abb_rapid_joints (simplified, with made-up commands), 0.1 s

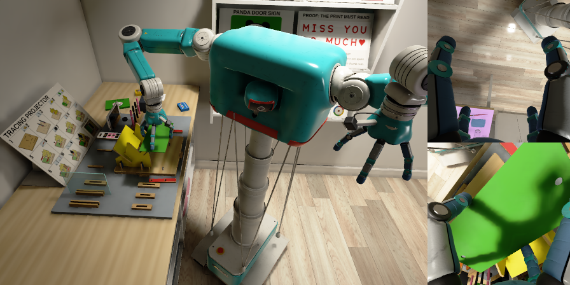R joints 48 81 -68 137 72 -75 123, 291 -323 193, 0 -1 -100, 58 -81 1, 96, tips 0 -52 124, 98 0 106, 0 57 124, -101 0 103. L joints 10 110 19 127 -57 99 -45, 265 390 464, 0 0 -100, 0 -100 0, 126, tips 0 73 123, 73 0 123, 0 -73 123, -73 0 123. Torso joints 600. Base. Camera 829 377 862, -61 -47 -63, -62 78 2
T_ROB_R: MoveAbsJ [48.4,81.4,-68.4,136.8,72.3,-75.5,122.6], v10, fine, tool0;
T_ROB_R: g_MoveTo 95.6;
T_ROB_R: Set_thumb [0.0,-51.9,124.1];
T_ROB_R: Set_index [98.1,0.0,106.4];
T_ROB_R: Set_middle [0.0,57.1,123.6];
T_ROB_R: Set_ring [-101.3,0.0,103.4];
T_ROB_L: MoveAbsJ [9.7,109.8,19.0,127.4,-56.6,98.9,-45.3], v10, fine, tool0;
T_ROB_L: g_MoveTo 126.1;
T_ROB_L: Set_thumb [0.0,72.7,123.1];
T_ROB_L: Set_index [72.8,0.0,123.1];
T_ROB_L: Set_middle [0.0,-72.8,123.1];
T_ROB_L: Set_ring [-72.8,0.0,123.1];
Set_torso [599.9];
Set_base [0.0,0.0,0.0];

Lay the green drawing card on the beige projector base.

T_ROB_R: MoveAbsJ [42.1,80.0,-72.7,137.7,62.2,-71.8,125.6], v300, fine, tool0;
T_ROB_R: g_MoveTo 81.2;
T_ROB_R: Set_thumb [0.0,-44.3,124.2];
T_ROB_R: Set_index [98.4,0.0,106.1];
T_ROB_R: Set_middle [0.0,47.3,124.3];
T_ROB_R: Set_ring [-100.9,0.0,104.0];
T_ROB_L: MoveAbsJ [9.7,110.0,19.0,127.3,-56.4,98.9,-45.3], v10, fine, tool0;
